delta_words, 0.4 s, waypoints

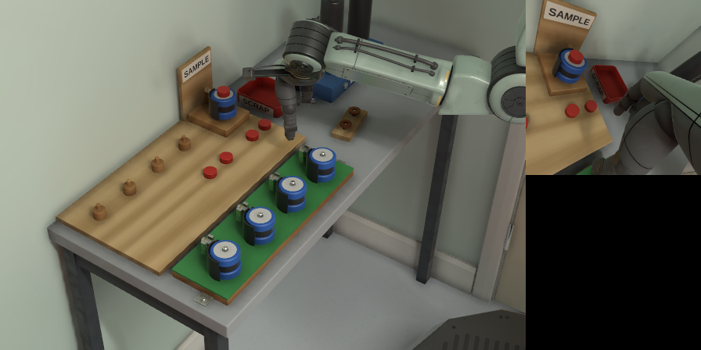R 46 988 1345, 0 100 -1, -6 1 100, 50, tips 20 11 148, 20 107 150, 8 53 89, -13 48 79. Base. Camera 1071, 0 64 77, 100 0 0

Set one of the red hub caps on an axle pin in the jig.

R left 36 down 14 away 56 ccw 1 close 20t502514481i502483482m500500500r500500500 B500500500
